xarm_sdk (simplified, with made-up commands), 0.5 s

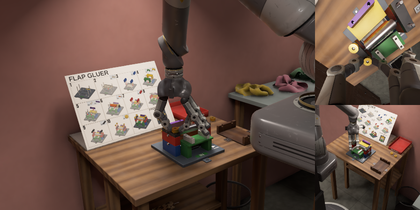R 536 35 119, 0 0 -100, -79 -62 0, 18, tips 0 -22 175, 30 106 172, 0 20 177, -30 107 171. Base. Camera -238 735 547, 74 -60 -32, -64 -77 -4
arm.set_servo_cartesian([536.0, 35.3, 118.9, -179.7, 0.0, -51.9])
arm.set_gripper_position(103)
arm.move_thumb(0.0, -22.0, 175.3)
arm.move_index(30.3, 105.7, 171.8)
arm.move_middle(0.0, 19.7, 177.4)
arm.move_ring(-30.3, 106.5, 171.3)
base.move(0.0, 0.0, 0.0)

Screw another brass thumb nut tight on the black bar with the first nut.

arm.set_servo_cartesian([535.9, 35.8, 120.6, -179.9, -0.1, -52.1])
arm.set_gripper_position(167)
arm.move_thumb(0.0, -28.6, 175.6)
arm.move_index(30.3, 105.5, 171.9)
arm.move_middle(0.0, 26.4, 177.9)
arm.move_ring(-30.3, 108.9, 170.1)
base.move(0.1, 0.0, 0.0)
